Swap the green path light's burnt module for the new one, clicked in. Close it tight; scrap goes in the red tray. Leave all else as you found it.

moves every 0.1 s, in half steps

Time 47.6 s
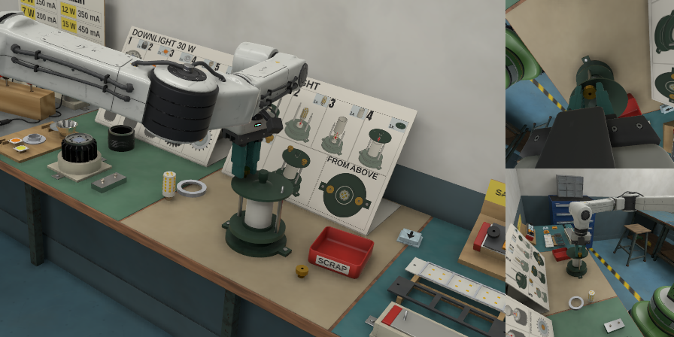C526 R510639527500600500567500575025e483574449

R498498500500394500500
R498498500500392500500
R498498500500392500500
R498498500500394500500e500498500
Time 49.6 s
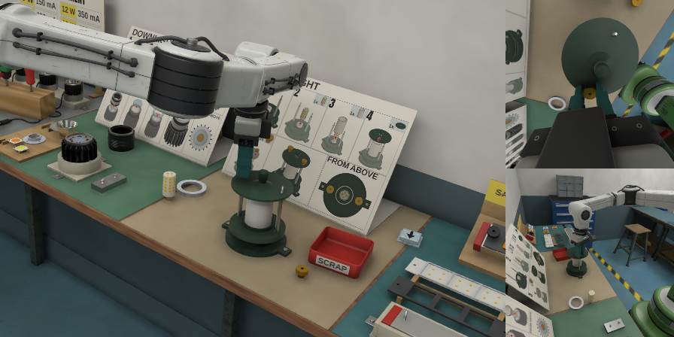C526 R510639527500600500503500400025e484565450

R500498498500394500500
R500498498500394500500e500502500
R500498500500400500510
R500498500500436500500
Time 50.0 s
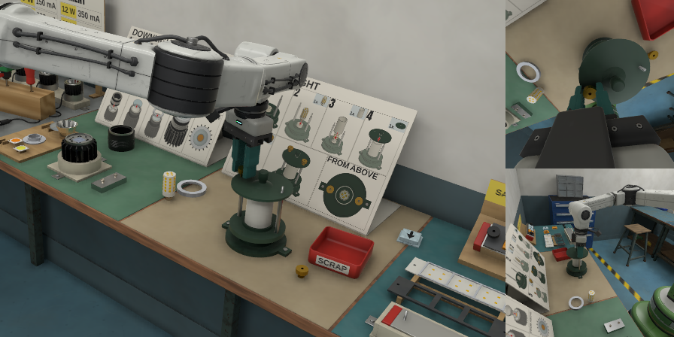C526 R510639527500600500571500430025e484565450

hold
hold
hold
hold
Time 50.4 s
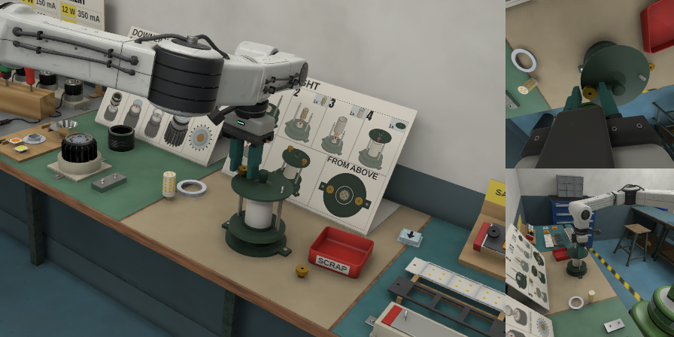C526 R510638527500600500578500437035e484565450

hold
hold
R500500500500542500500
R500500500500586500500
R500500500500604500500
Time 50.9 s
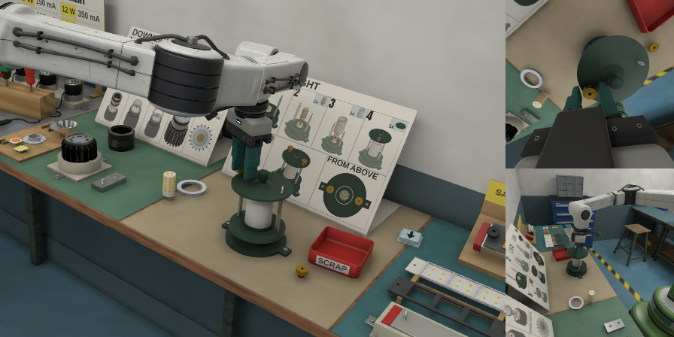C526 R510639527500600500548500412035e484565450

R498500500500606500500
R498500498500606500500
R500498498500606500500e498512498
R500498500500606500500
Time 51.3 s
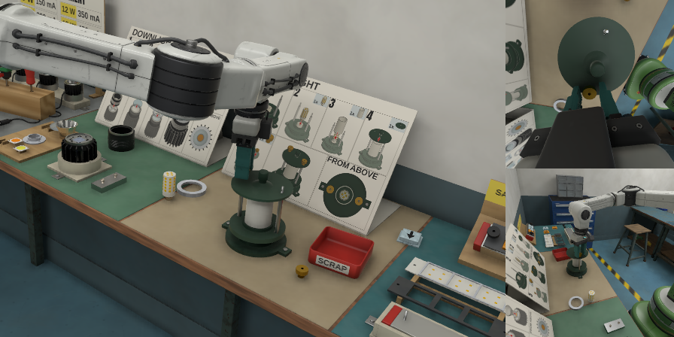C526 R510638526500600500472500404035e484566450

R500500500500606500500
R500500500500606500500
R500500500500606500500
R500500500500606500500
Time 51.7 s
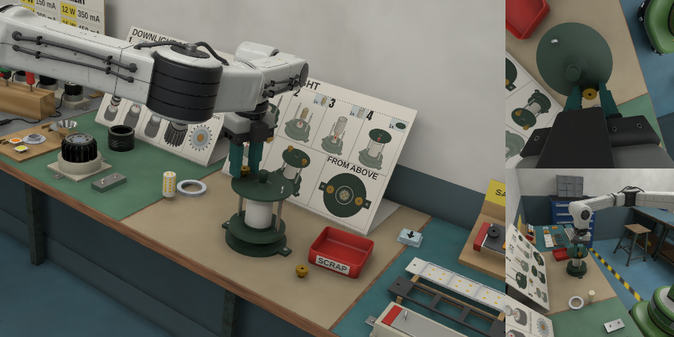C526 R510639527500600500413500451035e484567450

R500498500500606500500
R500498500500606500500
R498500500500606500500
R498500500500606500500e498512498
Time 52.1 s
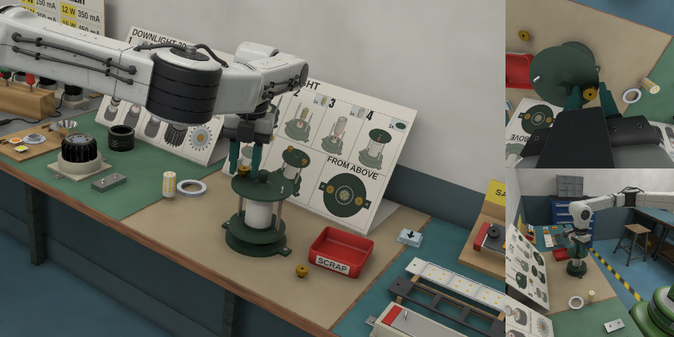C526 R510639526500600500404500527035e483568449

R500498500500606500500
R500498500500606500500
R500500500498606500500
R500500500498606500500
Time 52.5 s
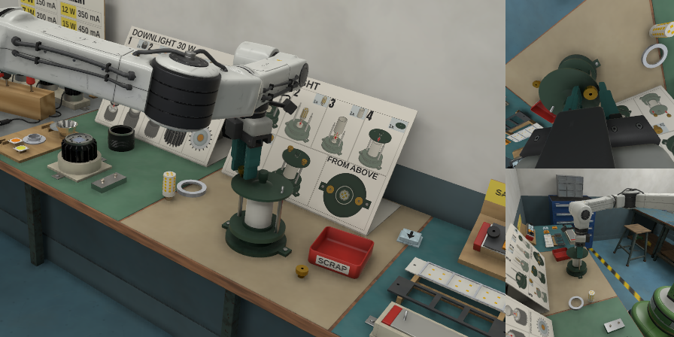C526 R510639527500600500450500587035e483570449

R500500500500606500500
R498500500500606500500e496516497
R500500500500606500500
R500500500500606500500
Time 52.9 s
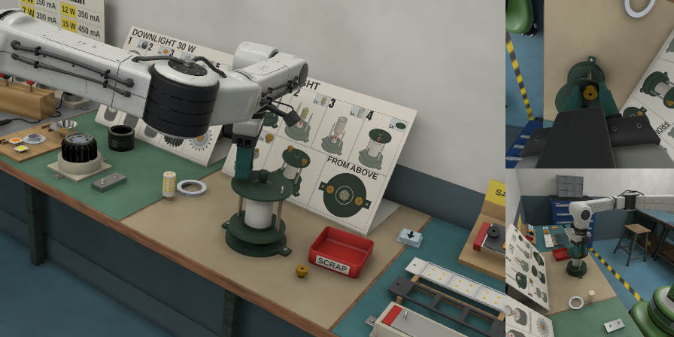C526 R510639527500600500526500597035e483572449

R500498500500606500500
R500498500500606500500
R500500500500606500500
R500500500500606500500
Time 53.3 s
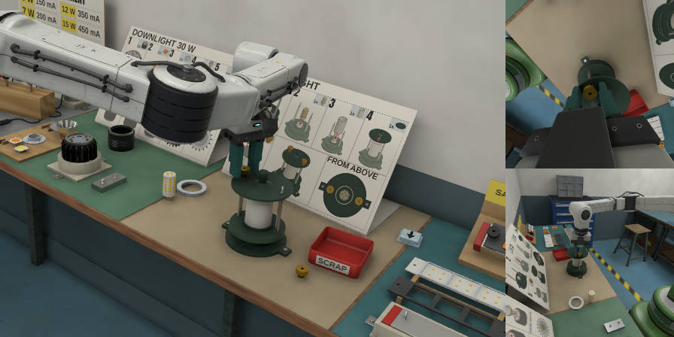C526 R510639527500600500586500551035e482574449

R500500500500606500500
R500498500500606500500e497518504
R500498500498598500500
R498500500500562500500
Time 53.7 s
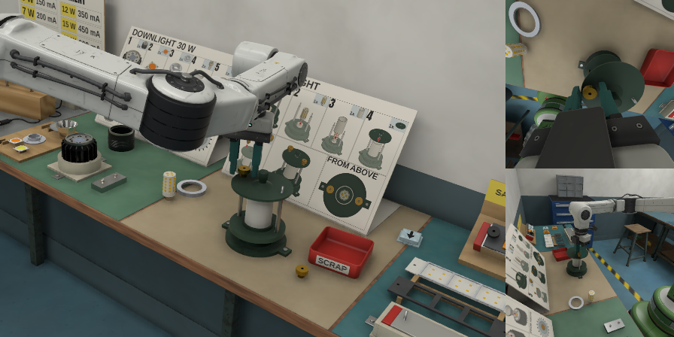C526 R510638527500600500598500481035e482577449

R498500500500524500500
hold
R500500500500500500465
hold
hold
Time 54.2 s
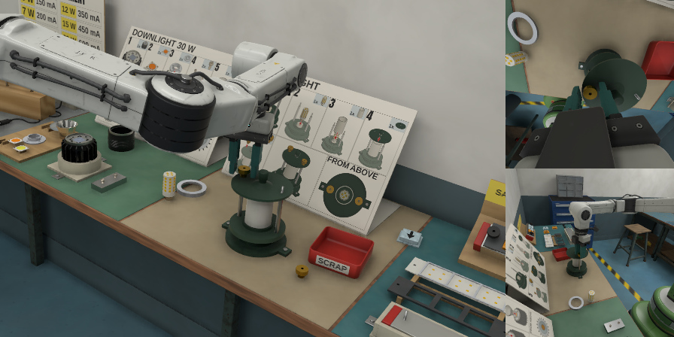C526 R510639527500600500597500476035e482578449

hold
hold
hold
hold
hold
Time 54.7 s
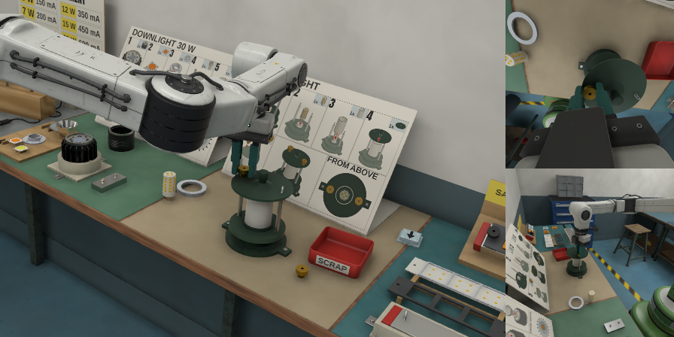C526 R510639527500600500597500476025e482578449

R500498500500456500500
R500498500500414500500
R500498500500396500500
R500498500500394500500
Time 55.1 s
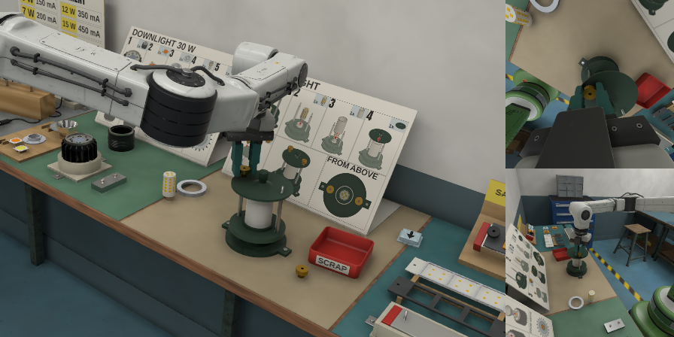C526 R510639527500600500594500535025e482575449

R498498500500394500500
R498498500500394500500
R498498500500394500500
R498498500500394500500
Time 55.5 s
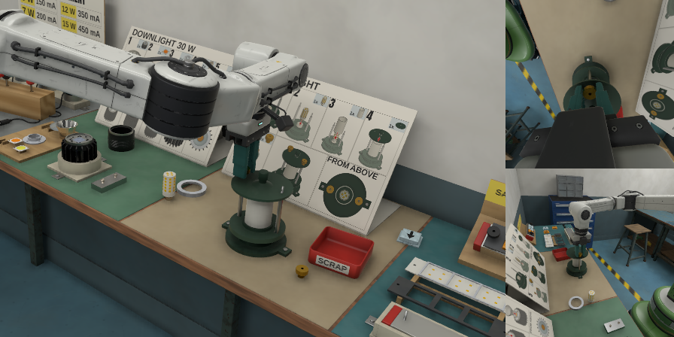C526 R510639527500600500542500591025e483573449

R498498500500394500500
R498498500500392500500
R498498500500392500500e500494498
R498498498500394500500
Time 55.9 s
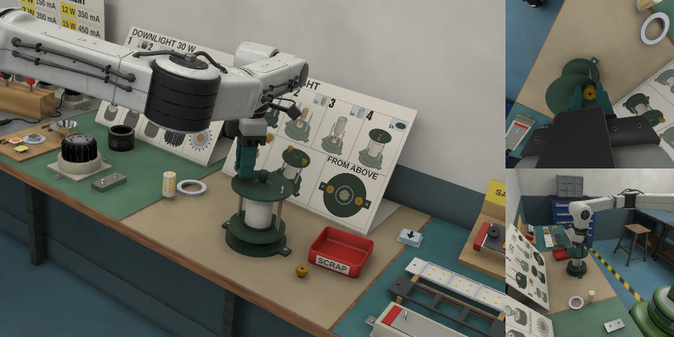C526 R510639527500600500466500594025e483570449

R498498498500394500500
R498498498500394500500
R498498498500394500500
R498498498500394500500
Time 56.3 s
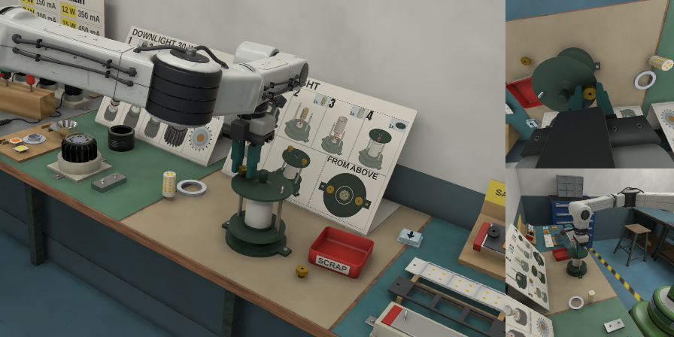C526 R510639527500600500410500543025e483569450

R498498498500394500500
R498498498500394500500e500500500
R498498498500394500500
R498498498500394500500
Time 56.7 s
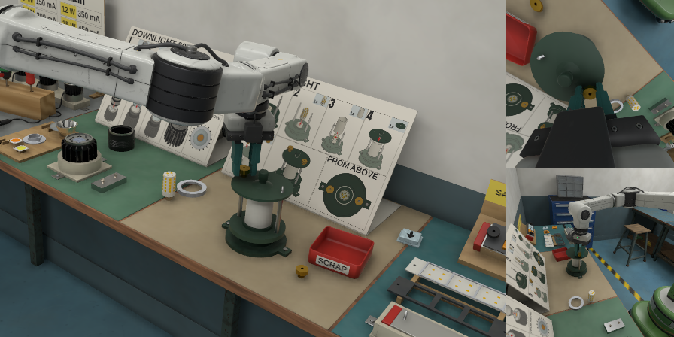C526 R510639527500600500406500467025e484568450

R498498498500394500500
R500498498500394500500
R500498498500394500500
R500498498500394500500
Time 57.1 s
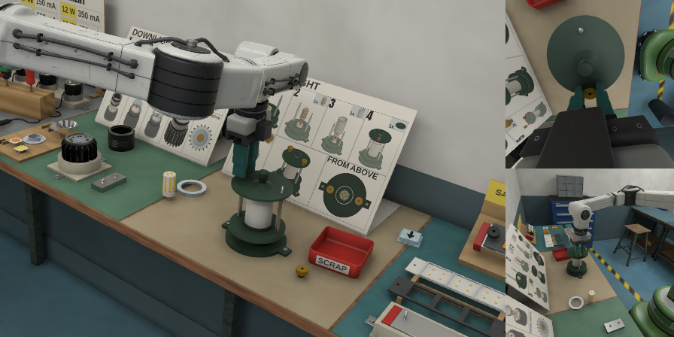C526 R510639527500600500456500410025e484566450

R500498498500394500500
R500498498500394500500
R500498498500394500500e499504496
R500498498500394500500
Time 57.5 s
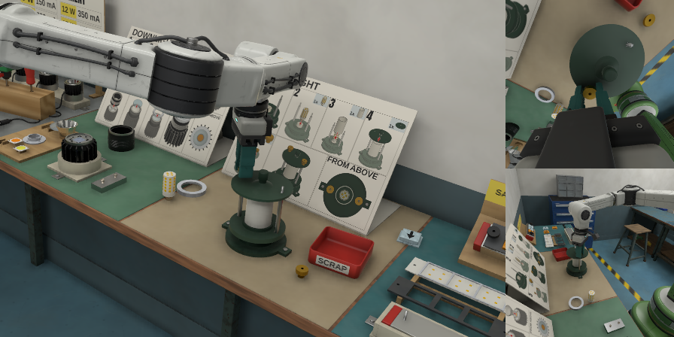C526 R510639527500600499532499405025e484565450

R500498498500394500500
R500498500500400500511
R500498500500436500500
hold
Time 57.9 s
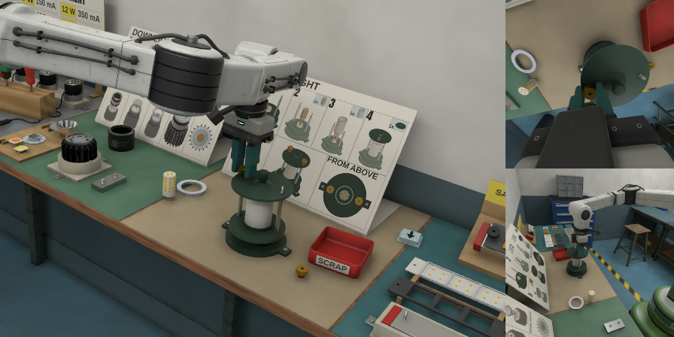C526 R510639527500600500578499438025e484565450

hold
hold
hold
hold
hold
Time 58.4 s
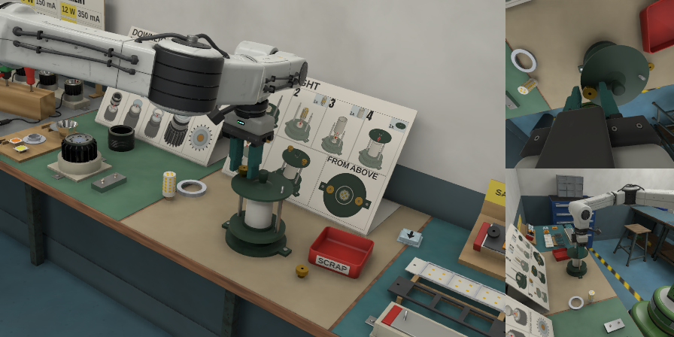C526 R510638527500600500578499437036e484565450

R500500500500542500500
R500500500500584500500
R498500500500602500500
R498500500500604500500
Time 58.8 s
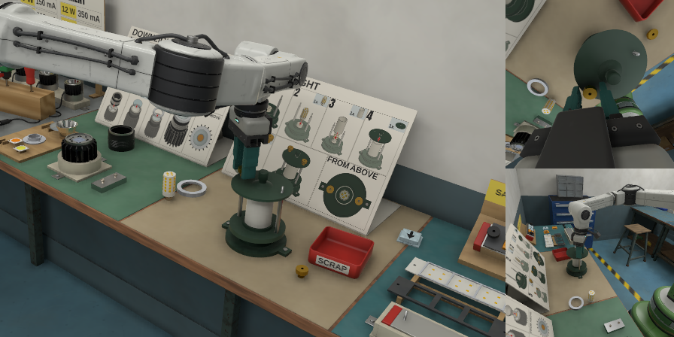C526 R510638527500600499531499405036e484565450

R500498500500604500500
R500498498500604500500e498512498
R500500500500604500500
R500500500500604500500
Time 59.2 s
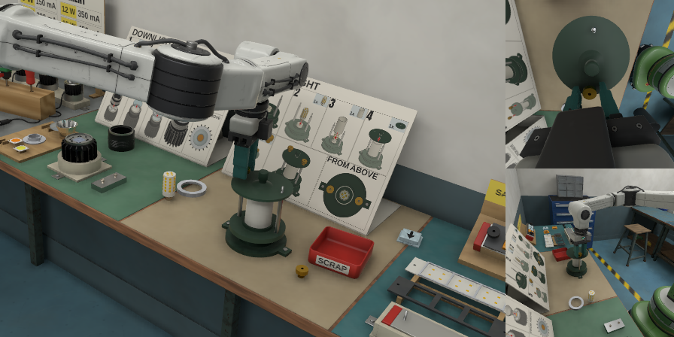C526 R510638527500600499456499410036e484566450

R500500500500604498500
R498500500500604498500
R498500500500604500500
R500498500500604500500
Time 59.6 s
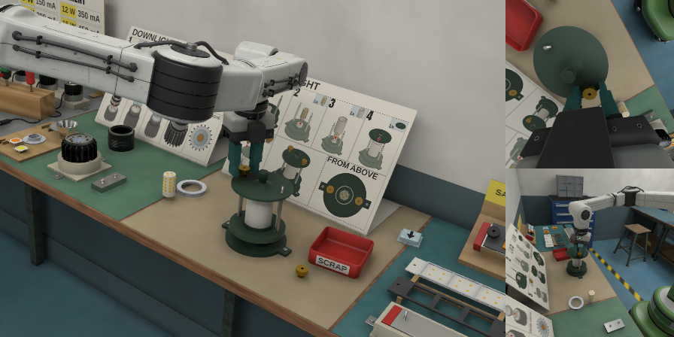C526 R510639527500600500406500466036e484567450

R500498500500604500500
R500500500500604500500
R500500500500604500500
R500498500500604500500e498510498
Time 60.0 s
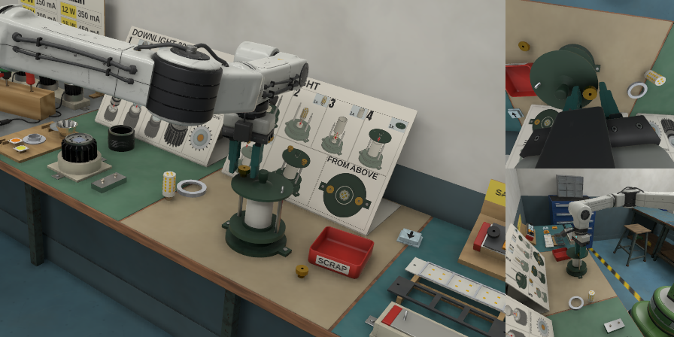C526 R510638527500600500408500540036e483568450

R500498500500604500500
R500500500500604500500
R500500500500604498500
R498500500500604498500
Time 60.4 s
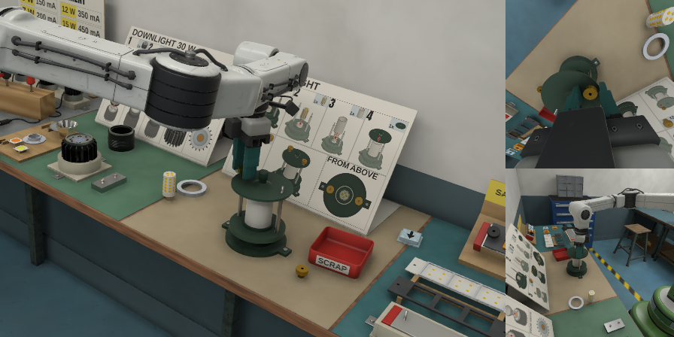C526 R510638527500600500462500592036e483570449

R498500500500604500500e498514500
R500500500500604502500
R502498500500604500500
R500498500500598500500
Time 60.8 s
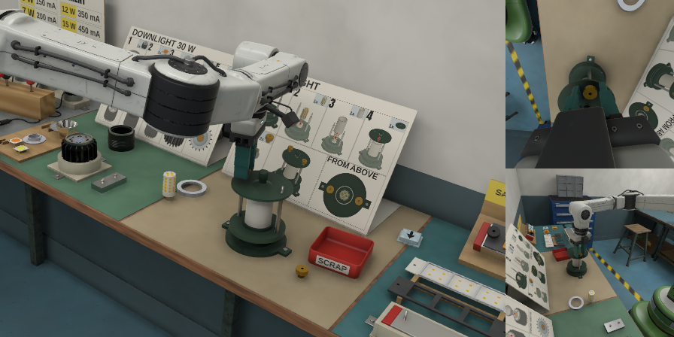C526 R510638527500600500536500593036e483572449

R498500500500562500500
hold
hold
R500498500500500500465
hold
